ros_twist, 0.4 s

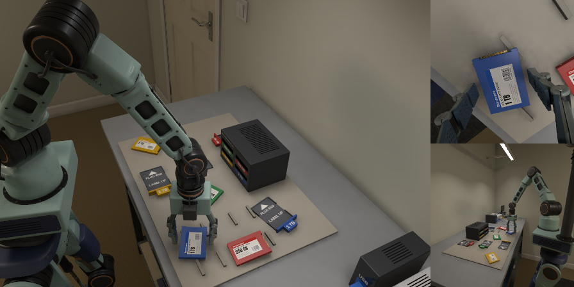R 403 -120 41, 0 0 -100, 98 -21 0, 84. Base. Camera 341 -728 846, 15 77 -62, 98 -19 1

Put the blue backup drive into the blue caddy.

twist: {linear: {x: 0.000, y: 0.000, z: -0.007}, angular: {x: 0.00, y: 0.00, z: 0.00}}
gripper: {position: 0.082}
cmd_vel: {linear: {x: 0.000, y: 0.000}, angular: {z: 0.000}}
